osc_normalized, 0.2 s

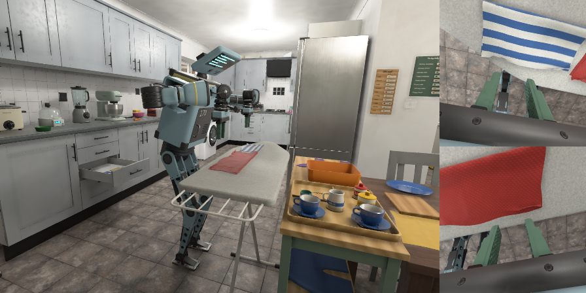R 356 -400 1029, 0 0 -100, 0 -100 0, 38. L 358 123 1029, 0 0 -100, 0 -100 0, 38. Base. Camera 734 -1431 1207, -34 92 -20, 94 35 3

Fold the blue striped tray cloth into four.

[0.018, -0.035, -0.034, 0.000, 0.000, 0.000, 0.32, 0.021, 0.032, -0.040, -0.007, -0.001, 0.001, 0.30, 0.000, 0.000, 0.000]
